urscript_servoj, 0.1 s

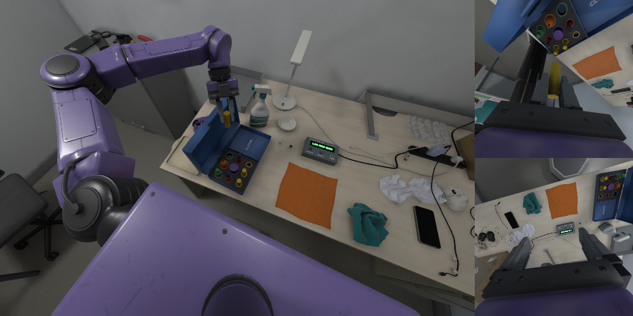R joints 156 42 61 81 66 156 149, 428 -264 629, 0 0 -100, 0 100 0, 94. L joints 109 57 73 98 91 115 40, 443 222 324, -39 -31 -87, 63 -78 0, 24. Torso joints 802. Base. Head 25 62. Camera 108 27 748, 43 20 -88, 42 -91 0
servoj([2.7152, 0.7296, 1.0618, 1.4062, 1.1570, 2.7209, 2.6077]) # right
rq_move(0) # right
servoj([1.8964, 0.9929, 1.2669, 1.7020, 1.5853, 2.0067, 0.6949]) # left
rq_move(190) # left
set_torso([0.802])
set_base([0.000, 0.000, 0.0000])
set_head([0.4347, 1.0822])

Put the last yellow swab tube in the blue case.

servoj([1.8646, 0.7963, 1.2886, 1.6631, 1.6151, 1.9918, 0.6306]) # left
rq_move(201) # left
